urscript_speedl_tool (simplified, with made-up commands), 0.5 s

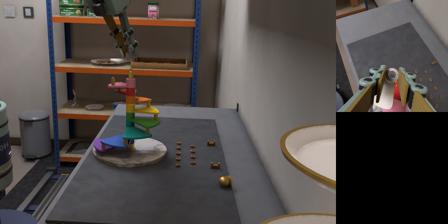R -132 158 1302, 29 86 42, 81 1 -58, 27. Base. Camera 1293, 1 28 96, 100 -3 0

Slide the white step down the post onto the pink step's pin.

speedl(in_tool([-0.095, 0.106, -0.059, -0.17, 0.00, 0.30]), a=5)
rq_move(254)
set_base([0.000, 0.000, 0.000])
